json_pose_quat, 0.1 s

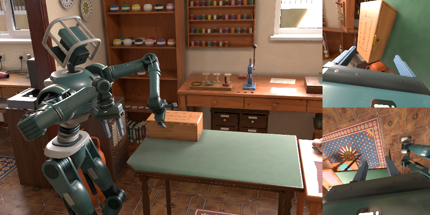R 377 -323 1132, 18 1 -98, -98 0 -18, 49. L 429 243 989, 1 77 -64, 1 -64 -77, 110. Base. Camera 959 -1574 1740, -27 90 -35, 96 27 -5
{"right": {"position": [0.377, -0.323, 1.132], "rotation": [0.067, -0.706, 0.703, -0.060], "gripper": 0.049}, "left": {"position": [0.429, 0.243, 0.989], "rotation": [0.425, -0.905, -0.003, -0.008], "gripper": 0.110}, "base": [0.000, 0.000, 0.000]}

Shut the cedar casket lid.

{"done": true}
